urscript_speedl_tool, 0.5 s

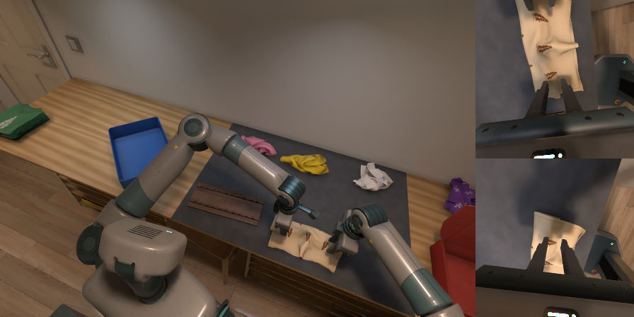R 362 860 375, -5 99 13, -39 10 -92, 30. L 205 862 441, 12 99 6, -40 10 -91, 30. Base. Camera 1820, 3 74 67, 100 -3 0

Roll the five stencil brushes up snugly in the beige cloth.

speedl(in_tool([-0.041, 0.038, 0.006, 0.18, -0.17, -0.02]), a=5) # right
rq_move(255) # right
speedl(in_tool([0.042, 0.039, 0.006, 0.17, 0.16, 0.01]), a=5) # left
rq_move(255) # left
set_base([0.000, 0.000, 0.000])
